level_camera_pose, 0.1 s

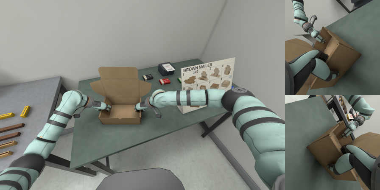R -7 556 370, -1 97 26, -100 -3 6, 3, tips 11 33 102, 17 48 104, 5 49 104. L -232 550 368, 1 96 27, -100 3 -7, 17, tips 12 -25 104, 16 -54 104, 3 -55 104. Base. Head -5 42. Camera 592, 1 74 68, 100 -1 0
R498639342499597526400497506003t500500500i500500500m500500500 L442638342501596527400503493017t500500500i500500500m500500500 B500500500 E500500

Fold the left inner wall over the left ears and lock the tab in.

R499640343500597526400498506000t506528484i500486493m499490496 L441639342505597524400506494002t505471487i501519494m501511497
